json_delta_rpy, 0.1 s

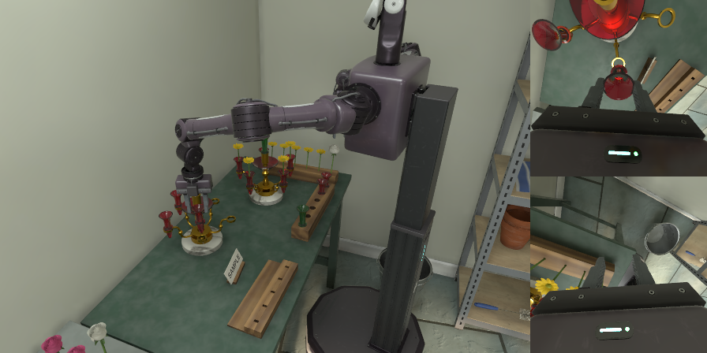R 373 -445 191, 0 0 -100, -78 -62 0, 44. L 489 449 247, 0 0 -100, -83 -56 0, 46. Base. Camera -299 1187 984, 49 -71 -51, -83 -56 -3

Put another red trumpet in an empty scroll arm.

{"left": {"position": {"x": 0.0, "y": -0.3, "z": -1.2}, "grip": 0.39}}
